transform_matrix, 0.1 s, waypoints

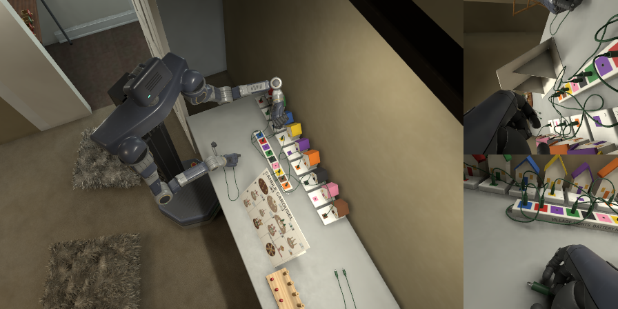R 285 188 10, -30 34 -89, 76 65 0, 21, tips 16 22 107, 17 72 108, 6 44 74, -10 40 66, -21 39 59. L 498 441 192, 76 -7 -64, 9 100 -1, 11, tips 17 -29 106, 17 -66 108, 6 -44 74, -10 -40 66, -22 -39 59. Base. Camera 743 -444 1607, -26 36 -89, 85 52 -3
right matrix: -0.580 0.757 -0.301 0.285 0.674 0.653 0.344 0.188 0.457 -0.003 -0.889 0.010; gripper: 0.021; thumb: 0.016 0.022 0.107; index: 0.017 0.072 0.108; middle: 0.006 0.044 0.074; ring: -0.010 0.040 0.066; little: -0.021 0.039 0.059
left matrix: -0.641 0.086 0.763 0.498 0.049 0.996 -0.071 0.441 -0.766 -0.008 -0.643 0.192; gripper: 0.011; thumb: 0.017 -0.029 0.106; index: 0.017 -0.066 0.108; middle: 0.006 -0.044 0.074; ring: -0.010 -0.040 0.066; little: -0.022 -0.039 0.059
base: 0.000 0.000 0.000

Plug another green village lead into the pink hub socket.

right matrix: -0.579 0.758 -0.301 0.291 0.674 0.653 0.346 0.193 0.459 -0.003 -0.889 0.010; gripper: 0.013; thumb: 0.017 0.027 0.105; index: 0.018 0.067 0.106; little: -0.021 0.039 0.058
left matrix: -0.644 0.081 0.760 0.498 0.048 0.997 -0.065 0.441 -0.763 -0.006 -0.646 0.192; thumb: 0.017 -0.028 0.106; little: -0.021 -0.039 0.059
